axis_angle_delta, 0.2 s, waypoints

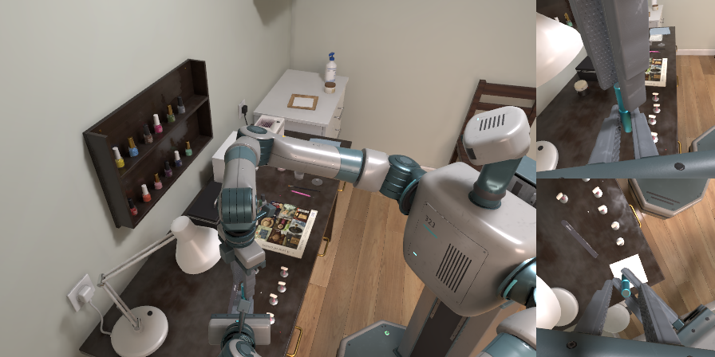R 602 -157 336, 0 1 -100, -15 99 1, 40. L 600 -161 280, -39 -79 -48, -90 44 0, 15. Camera 788 361 1094, -34 -71 -62, -90 44 0

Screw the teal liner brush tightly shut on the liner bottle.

right position: 0.0 0.0 -0.3; rotation: 0.00 -0.01 1.00 25.5; gripper: 3.8
left position: 0.0 -0.1 0.0; rotation: 0.12 -0.02 -0.99 4.0; gripper: 0.9
